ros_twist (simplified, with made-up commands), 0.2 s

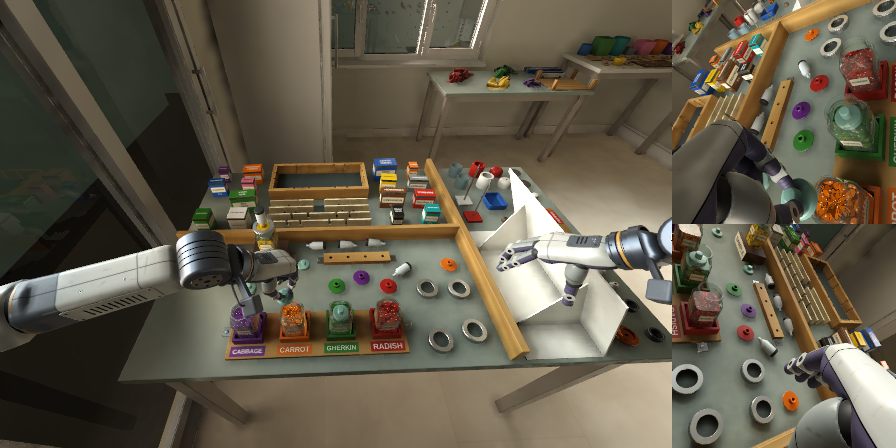R 400 -400 243, 0 0 -100, 71 71 0, 96, tips 15 -12 123, 21 106 124, 4 106 125, -13 107 122, -28 104 102. L 439 99 172, 0 0 -100, -64 77 0, 2, tips 15 -34 124, 16 -58 125, 7 -44 63, -10 -42 57, -22 -42 51. Base. Camera 130 -3 699, 70 -3 -72, -4 -100 0

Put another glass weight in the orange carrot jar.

right_twist: {linear: {x: 0.000, y: 0.000, z: 0.000}, angular: {x: 0.00, y: 0.00, z: 0.00}}
right_gripper: {position: 0.096}
right_thumb: {thumb_x: 0.000, thumb_y: 0.000, thumb_z: 0.000}
right_index: {index_x: 0.000, index_y: 0.000, index_z: 0.000}
right_middle: {middle_x: 0.000, middle_y: 0.000, middle_z: 0.000}
right_ring: {ring_x: 0.000, ring_y: 0.000, ring_z: 0.000}
right_little: {little_x: 0.000, little_y: 0.000, little_z: 0.000}
left_twist: {linear: {x: -0.045, y: -0.028, z: 0.005}, angular: {x: 0.00, y: 0.00, z: 0.00}}
left_gripper: {position: 0.000}
left_thumb: {thumb_x: 0.000, thumb_y: 0.000, thumb_z: 0.000}
left_index: {index_x: 0.000, index_y: 0.000, index_z: 0.000}
left_middle: {middle_x: 0.001, middle_y: -0.005, middle_z: -0.005}
left_ring: {ring_x: -0.005, ring_y: -0.004, ring_z: -0.004}
left_little: {little_x: 0.000, little_y: 0.000, little_z: 0.000}
cmd_vel: {linear: {x: 0.000, y: 0.000}, angular: {z: 0.00}}
